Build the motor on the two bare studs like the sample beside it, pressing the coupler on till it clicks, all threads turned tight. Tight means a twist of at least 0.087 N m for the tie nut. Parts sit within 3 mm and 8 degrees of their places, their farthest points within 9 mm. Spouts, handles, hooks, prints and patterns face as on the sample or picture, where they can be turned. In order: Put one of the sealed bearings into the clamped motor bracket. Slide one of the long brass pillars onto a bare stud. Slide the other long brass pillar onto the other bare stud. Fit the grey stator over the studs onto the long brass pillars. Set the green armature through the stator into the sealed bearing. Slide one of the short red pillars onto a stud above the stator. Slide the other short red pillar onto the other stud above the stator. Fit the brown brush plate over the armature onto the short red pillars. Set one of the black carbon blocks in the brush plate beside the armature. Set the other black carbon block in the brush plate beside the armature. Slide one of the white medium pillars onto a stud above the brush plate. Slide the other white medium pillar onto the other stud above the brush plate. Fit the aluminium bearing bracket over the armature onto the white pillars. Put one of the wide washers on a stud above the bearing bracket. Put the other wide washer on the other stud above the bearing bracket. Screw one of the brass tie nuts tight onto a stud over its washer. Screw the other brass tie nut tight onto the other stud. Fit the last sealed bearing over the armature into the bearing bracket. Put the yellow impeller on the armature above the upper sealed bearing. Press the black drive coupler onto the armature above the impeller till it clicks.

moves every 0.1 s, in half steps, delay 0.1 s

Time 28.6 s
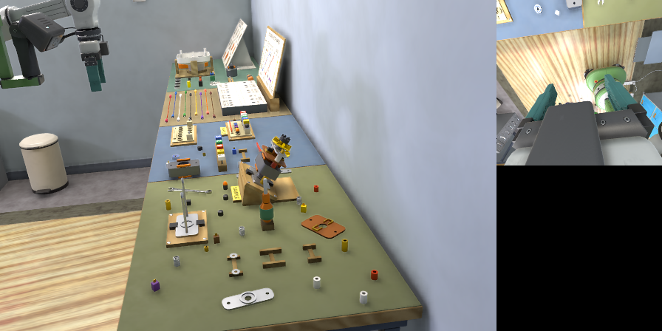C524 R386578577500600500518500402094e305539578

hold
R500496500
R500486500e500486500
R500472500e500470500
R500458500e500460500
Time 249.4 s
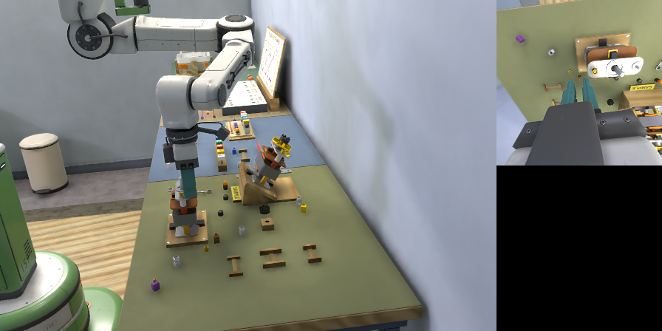C524 R460622481500600500476500597016e489546557

R518538481500464500500e498518482
R518542481501466498500e497526484
R518548479499466497500e495536485
R518558481498466499500e493540485
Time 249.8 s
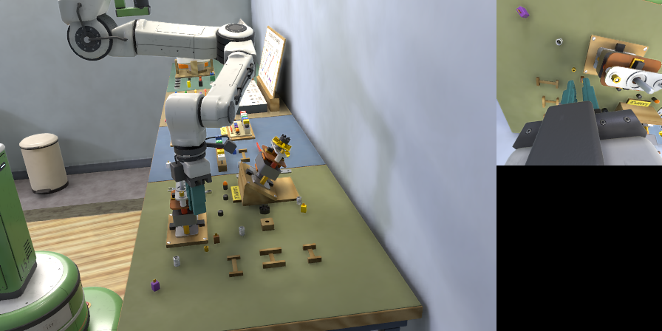C524 R464631476500600500451500587016e489551553

R511566487500474500500
R507570492500486500500
R503556497
R500534500
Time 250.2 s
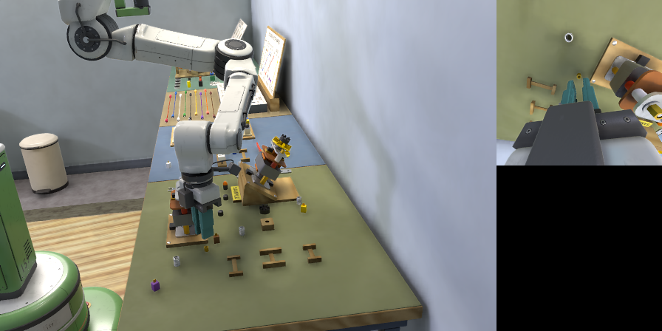C524 R467645474500600500438500578016e487560550

R498514499
R500504500
R500500500
hold
hold
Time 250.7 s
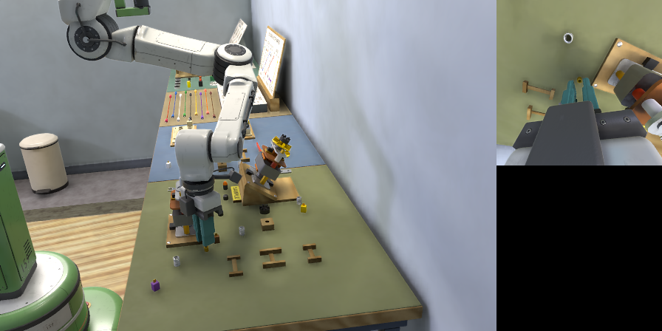C524 R467649474500600500438500578016e486563550

R499510502500498500500
R499520502
R499524502
R500522500
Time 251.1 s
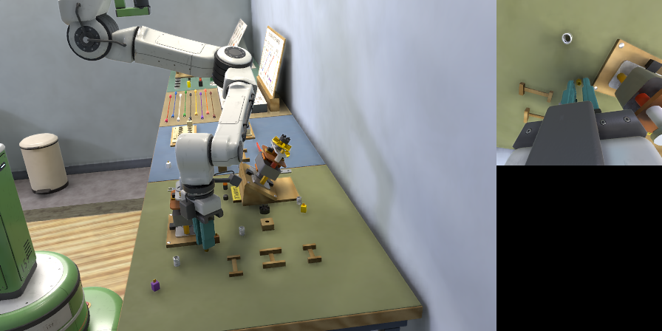C524 R467651474500600500437500578016e486565550

hold
R498504499
hold
R498500499500500500484
Re501494496
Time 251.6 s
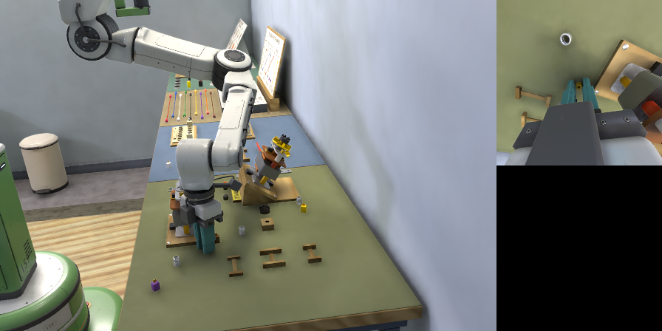C524 R466654474500600500437500578016e485567549

R500498500
hold
hold
R500500500
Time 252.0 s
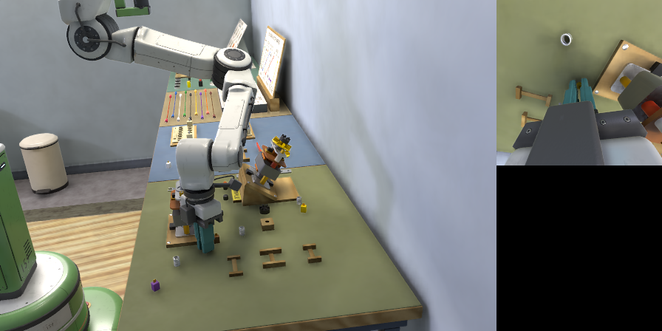C524 R466654474500600500437500578010e485566549

hold
hold
R500492500
R500480500
R500458500
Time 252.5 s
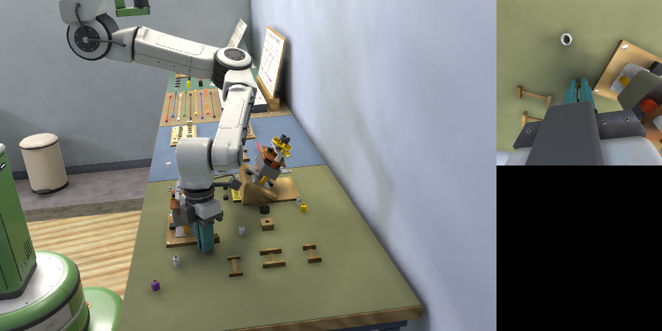C524 R466653474500600500437500578009e485566549

R500432500
R499410504500498500500e513446511
R493400512500494500500e514438520
R484402530500488500500e512438532
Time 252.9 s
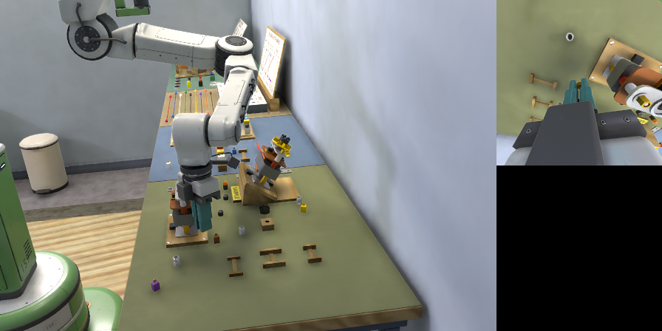C524 R466637475500600500436500577009e487558551

R477410551502480501500
R469420567502472501500
R465430577500468500500
R463444582500466500500
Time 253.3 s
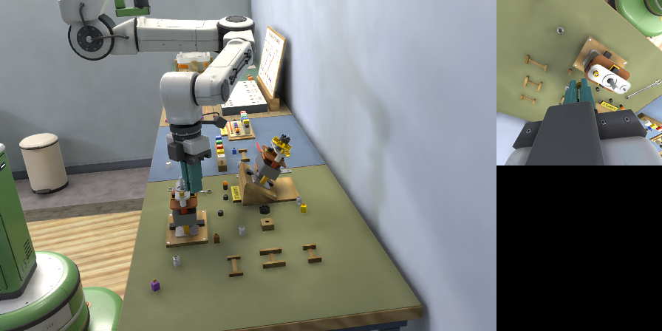C524 R461618486501600500424501566009e489547561

R462462586501464503500e492474578
R463484582501468503500
R469506567502474501500
R478522543500480500500
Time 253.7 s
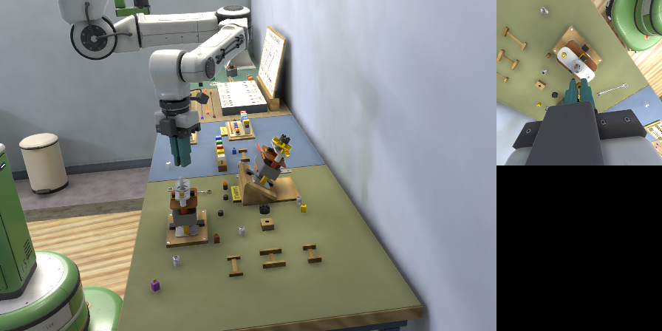C524 R453612504500600500411501546009e488541577

R488528521
R497522508
hold
R500502500
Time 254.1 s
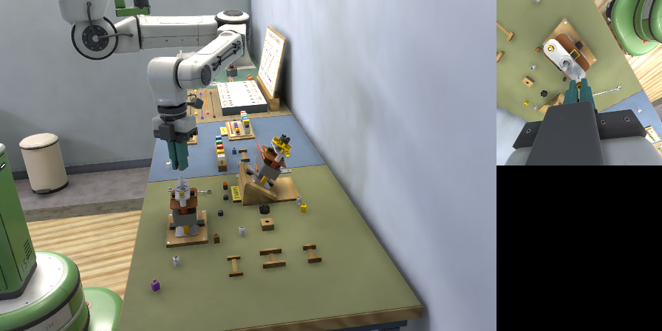C524 R451617508500600500408500540009e486545582

hold
hold
R498510499
R499520497
R501522498
